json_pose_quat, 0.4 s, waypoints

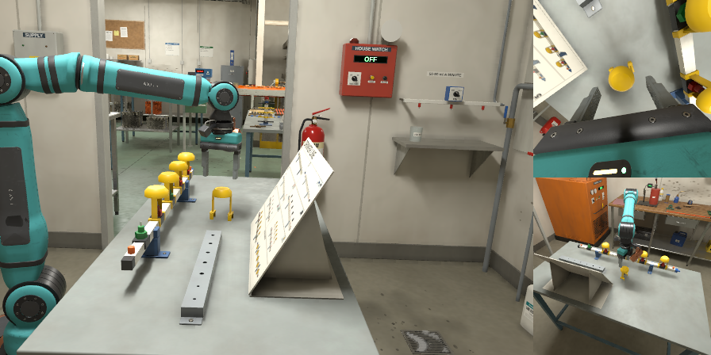R 529 216 143, 0 -1 -100, -100 6 0, 80. Camera 865 -1007 446, -16 96 -24, 98 17 4
{"arm": {"position": [0.529, 0.216, 0.143], "rotation": [0.003, 0.687, -0.727, 0.003], "gripper": 0.080}}

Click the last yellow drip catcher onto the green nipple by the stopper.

{"arm": {"position": [0.532, 0.225, 0.121], "rotation": [0.000, 0.715, -0.699, 0.000]}}
